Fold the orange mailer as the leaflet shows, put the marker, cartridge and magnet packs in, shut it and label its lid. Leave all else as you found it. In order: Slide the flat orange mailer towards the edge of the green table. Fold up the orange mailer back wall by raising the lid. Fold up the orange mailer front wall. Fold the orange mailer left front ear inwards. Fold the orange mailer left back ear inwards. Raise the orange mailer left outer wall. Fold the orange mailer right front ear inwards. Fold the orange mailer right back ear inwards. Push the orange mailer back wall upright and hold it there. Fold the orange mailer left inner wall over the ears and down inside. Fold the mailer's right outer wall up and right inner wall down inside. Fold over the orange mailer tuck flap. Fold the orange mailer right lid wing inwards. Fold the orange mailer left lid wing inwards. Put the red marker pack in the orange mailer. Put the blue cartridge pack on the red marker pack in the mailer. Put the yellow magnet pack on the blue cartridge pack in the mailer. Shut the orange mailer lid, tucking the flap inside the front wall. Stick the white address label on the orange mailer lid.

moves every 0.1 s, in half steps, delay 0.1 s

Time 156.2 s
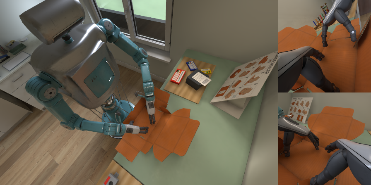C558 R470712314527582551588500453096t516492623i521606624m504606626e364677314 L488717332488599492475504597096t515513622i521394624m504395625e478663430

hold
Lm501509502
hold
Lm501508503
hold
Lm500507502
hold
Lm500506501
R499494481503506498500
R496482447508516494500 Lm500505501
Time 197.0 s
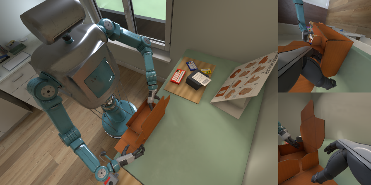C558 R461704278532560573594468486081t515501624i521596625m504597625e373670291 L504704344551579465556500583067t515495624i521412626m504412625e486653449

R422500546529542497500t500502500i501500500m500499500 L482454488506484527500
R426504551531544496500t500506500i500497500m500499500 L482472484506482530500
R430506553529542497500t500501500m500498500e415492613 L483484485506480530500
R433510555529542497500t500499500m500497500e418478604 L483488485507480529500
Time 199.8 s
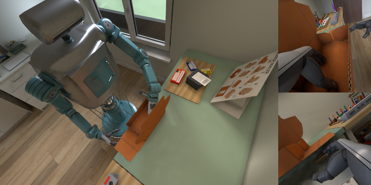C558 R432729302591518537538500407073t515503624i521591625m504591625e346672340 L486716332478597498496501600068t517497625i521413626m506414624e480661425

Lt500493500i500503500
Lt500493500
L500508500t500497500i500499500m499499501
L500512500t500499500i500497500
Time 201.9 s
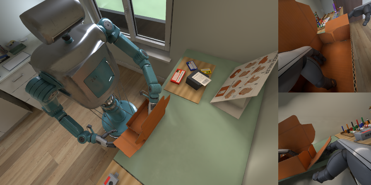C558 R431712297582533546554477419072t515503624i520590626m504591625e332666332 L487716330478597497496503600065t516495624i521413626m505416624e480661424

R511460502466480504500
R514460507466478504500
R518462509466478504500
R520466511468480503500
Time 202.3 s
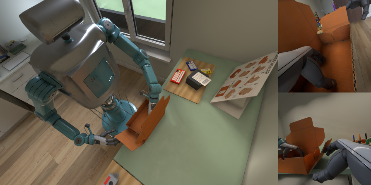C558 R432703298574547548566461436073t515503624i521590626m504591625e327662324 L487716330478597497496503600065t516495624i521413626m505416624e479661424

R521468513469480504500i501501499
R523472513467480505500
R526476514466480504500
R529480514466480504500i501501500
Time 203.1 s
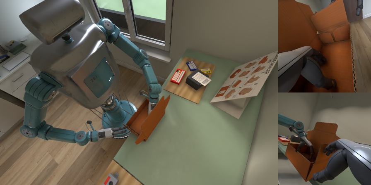C558 R442694303557573538582445483073t515503624i522590625m504591625e327654296 L487716330478597497496503600065t516495624i521413626m505416624e480661424

R531496510466480504500e539486440
R533498506466480504500e536512478
R532502505467480505500e535526498
R533504502467480505500i500502500e539528500
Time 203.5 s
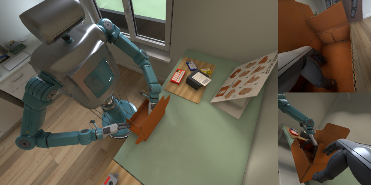C558 R448693305550582527584446508072t515503624i521590626m504591625e334652284 L487716330478597497496503600065t516495624i521413626m505416624e480661424

R533508502467480505500
R533510499467480505500i500503499
R533514499467478505500
R532516497467478505500
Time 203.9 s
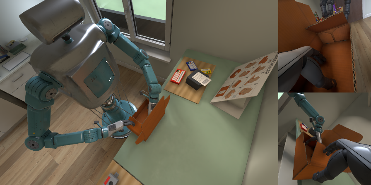C558 R454694305544589513583454533073t515503624i521590626m504591625e343657283 L487716330478597497496503600065t516495624i521413626m505416624e480661424

R531520496465480505500
R531522496466480504500
R530524494467480505500
R529524490467480505500i500499500
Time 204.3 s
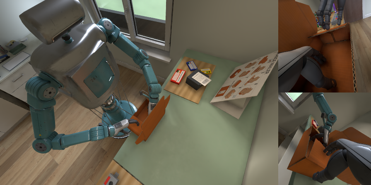C558 R460697304541591497577467555074t515503624i521592625m504591625e353659280 L487716330478597497496503600065t516494624i521413626m505416624e480661424

R528526488467480505500
R526530485467480505500
R523536480468480507500i499498501
R522542475477482513500
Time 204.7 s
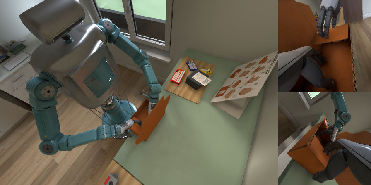C558 R465703302539590481568485572074t515503624i521592625m504591625e362660278 L487716330478597497496503600065t516495624i521413626m505416624e480661424

R519544475487486516500i499497501
R515530483493492512500
R507514493i500496500
hold
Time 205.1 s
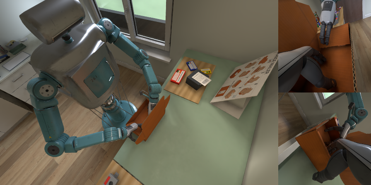C558 R469710297534590475561500580073t515503624i520592626m504591625e370660276 L487716330478597497496503600065t516495624i521413626m505416624e480661424

Ri501497500
hold
Rt500506500i501499500m500495500
Rt500512500i501500500m500489500
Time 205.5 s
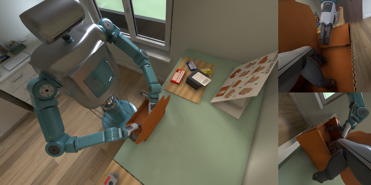C558 R469710297534591474561500580073t515503624i521591625m504591625e371660276 L487716330478597497496503600065t516494624i521413626m505416624e480661424

Rt500512500i500499500m500488500
Rt500501500i500496500m500501500
R501502497t500501500i500494500m500502499
Rt500504500i500491500m500498499
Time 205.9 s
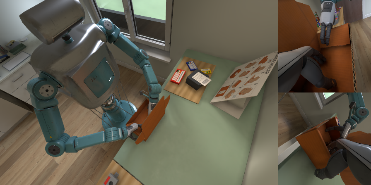C558 R469710297534591474561500579059t515514624i521590625m504584626e371660276 L487716330478597497496503600065t516494624i521413626m505416624e480661424

hold
hold
Rt500503500i500492500m500497500
Rt500503500m500497500
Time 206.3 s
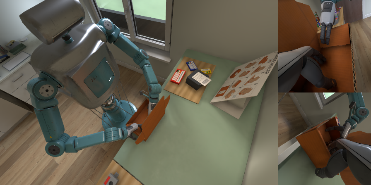C558 R469710297534591474561500579053t515517624i521586625m504583625e371660276 L487716330478597497496503600065t516494624i521413626m505416624e480661424

Ri500493500m500497500
Rt500503500i500493500m500497500
Rt500503499i500493500m500497500
Ri500493499m500497500
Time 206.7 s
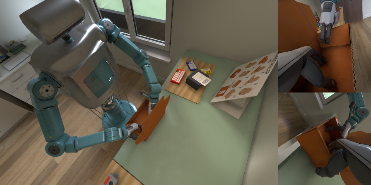C558 R469710297534591474561500579047t515520624i521583625m504580625e371660276 L487716330478597497496503600065t516494624i521413626m505416624e480661424

R501502497t500503499i500493499m500497500
R501506497t500495501i500495500m500499501
R501510497499500498500i500495500
R501510497498500497500
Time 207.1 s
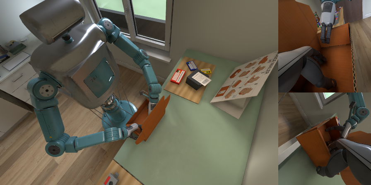C558 R469711297534591474561500579042t515522624i521580625m504577625e371660276 L487716330478597497496503600065t516494624i521413626m505416624e480661424

R501512497i499496500
R501512497497500499500
R501512497497500499500
R502512496499500498500
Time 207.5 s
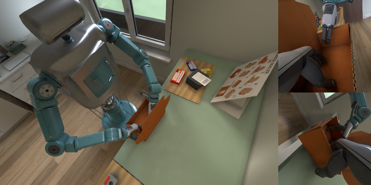C558 R469712297535590473561500579045t515517625i521577625m504577626e370660277 L487716330478597497496503600065t516494624i521413626m505416624e480661424

R503512498499500498500
R502510499498500497500
R501510497i501498501
hold
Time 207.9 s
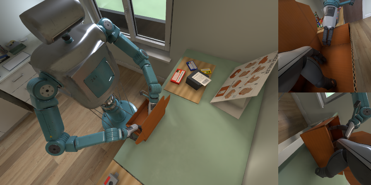C558 R469714297537589472561500579045t515517625i520577625m504577626e369661277 L487716330478597497496503600065t516494624i521413626m505416624e480661424

Ri501497500
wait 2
Rt501513500i500501499m500491500
Rt501517499m500488498
Rt502518499i500491501m500486496
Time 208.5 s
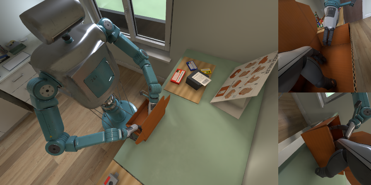C558 R469715296538588472561499579043t516519625i521578626m504576626e369661278 L487716330478597497496503600065t516494624i521413626m505416624e480661424

Rt502518497i501492501m500486495
R499502496498502501500t503518496m500486495
Rt502520495i500495500m500486495
Rt502522493
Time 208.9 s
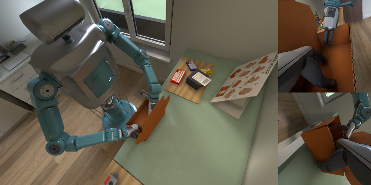C558 R469715297537588471561500579023t517535624i522575627m503572625e369661278 L487716330478597497496503600065t516494624i521413626m505416624e480661424

Rt501522493
Rt500522492m501486495
Rt500522492
Rt500522492
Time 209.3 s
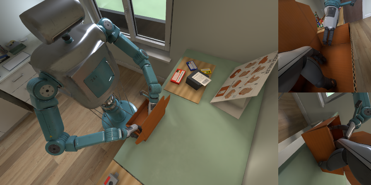C558 R468715296537588471561500579021t517538625i521576627m502572625e369661278 L487716330478597497496503600065t516494624i521413626m505416624e480661424

hold
R504502499
hold
hold
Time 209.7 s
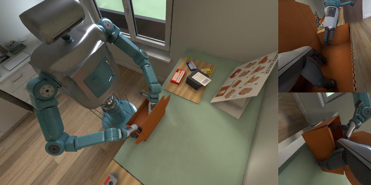C558 R468715296537588471561500579019t516539625i521575627m502572625e369661278 L487716330478597497496503600065t516494624i521413626m505416624e480661424

hold
Rt500509497i500487497m502497499
Rt501519492i499480495m502494498
Rt502529486i499474492m501490497
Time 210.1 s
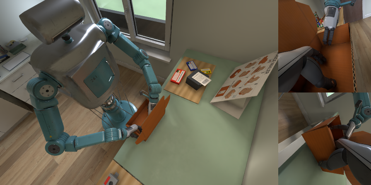C558 R468715296537588471561500579019t516539625i521574627m503572625e369661278 L487716330478597497496503600065t516494624i521413626m505416624e480661424

Rt502531485i499476493
Ri499479494
Ri499486496
Rm501498499
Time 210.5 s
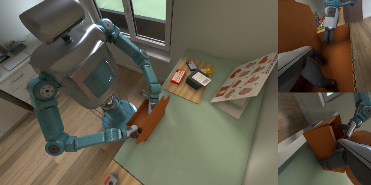C558 R468715295536588470562501579004t516544623i521563624m504564623e368661278 L487716330478597497496503600065t516495624i521413626m505416624e480661424

hold
hold
R508500509494498487500
R508502509485498479500t502519491i500492497m500499500
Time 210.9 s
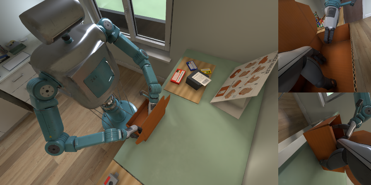C558 R468715295536588470562501579004t516544623i520563625m505564623e368661277 L487716330478597497496503600065t516495624i521413626m505416624e480661424

R507502510482498474500t502516493i500494498m500501500
R507504510482500474500t502513495i500496499
R507510510488498482500t500512495i500497499m500501500
R504518509t497512496m500502501
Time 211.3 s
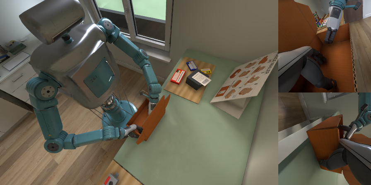C558 R469715295549578461562500579006t519543624i521563624m505565623e363663282 L487716330478598496496503600066t516496624i521413626m505416624e480661424

R505526507497498495500t497512496i500496499
R503528505t498512496i500497499
R502528506
Rt499512495m500501500
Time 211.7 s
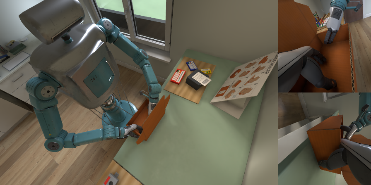C558 R469715296551577461562499579008t517540625i521561624m505567624e363664282 L487716330478598496496503600066t516495624i521413626m504415624e480661424

R502526503t499512496i500499500
hold
hold
R502520503t501519493i500496499m500498500 L497522507
R502516503t502526488i499491496m500495498 L497518507
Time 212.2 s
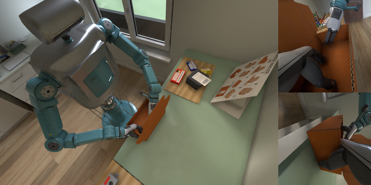C558 R469715296550577461562499579010t516539625i521560624m505568624e363664282 L487716330478598496496503600066t516495624i521413626m504415624e480661424

R502510503t502527488i499490496 L496512505
R502506503m500497499 L496508505
L496506505
R503506505t502525488
